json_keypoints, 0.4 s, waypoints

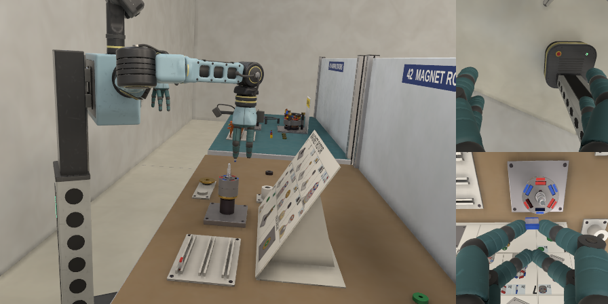R 316 -482 1052, -1 0 -100, 50 86 -1, 10, tips 19 -13 130, 19 13 131, -19 6 128, -19 -5 128. L 310 350 1076, 0 0 -100, 0 -100 0, 112, tips 19 66 131, 19 -66 131, -19 -66 131, -19 66 131. Base. Camera -195 -1451 1314, 42 88 -23, 91 -42 5
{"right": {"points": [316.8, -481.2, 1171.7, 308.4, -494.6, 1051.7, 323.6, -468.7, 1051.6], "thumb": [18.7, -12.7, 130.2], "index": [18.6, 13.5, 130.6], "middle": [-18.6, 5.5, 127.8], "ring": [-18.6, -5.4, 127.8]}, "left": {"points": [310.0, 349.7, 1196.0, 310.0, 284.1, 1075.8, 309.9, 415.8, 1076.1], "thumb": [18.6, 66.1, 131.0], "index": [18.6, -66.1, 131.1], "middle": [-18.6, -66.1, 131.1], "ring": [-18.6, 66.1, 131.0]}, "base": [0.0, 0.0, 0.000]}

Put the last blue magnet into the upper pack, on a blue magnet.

{"right": {"points": [325.8, -471.7, 1126.7, 320.8, -480.1, 1006.7, 330.9, -462.9, 1006.7], "thumb": [18.7, 1.7, 123.6], "index": [18.6, -8.5, 119.7], "middle": [-18.6, -8.1, 120.8], "ring": [-18.6, 8.2, 120.8]}, "left": {"points": [309.8, 349.8, 1196.1, 309.7, 284.1, 1076.0, 309.7, 415.8, 1076.2]}}
